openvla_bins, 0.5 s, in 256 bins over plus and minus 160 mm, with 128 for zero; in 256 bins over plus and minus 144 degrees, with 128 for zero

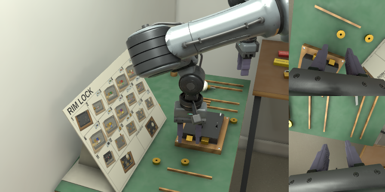R 381 -103 1498, 1 86 51, -7 -51 86, 40. L 138 131 1205, 1 85 52, -99 -4 10, 43. Base. Camera 826, -2 -86 -52

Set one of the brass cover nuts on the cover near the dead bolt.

128 128 128 128 128 128 108 122 156 126 128 127 127 116 128 128 128
